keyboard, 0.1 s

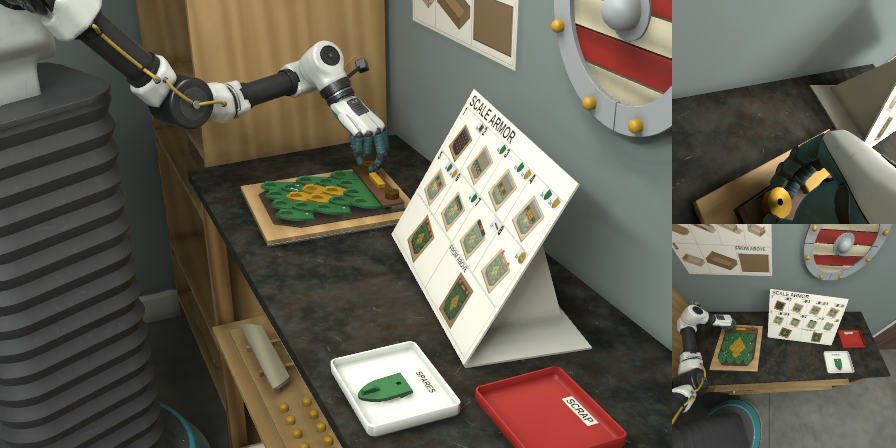R 37 699 1695, 0 100 0, 74 0 -68, 21, tips 15 28 124, 24 64 125, 6 63 126, -10 40 62, -21 40 56. Base. Camera 748, -2 44 90, 100 4 0

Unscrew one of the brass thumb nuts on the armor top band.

> q11 x15 ring 0 0 -1 little -1 0 -1
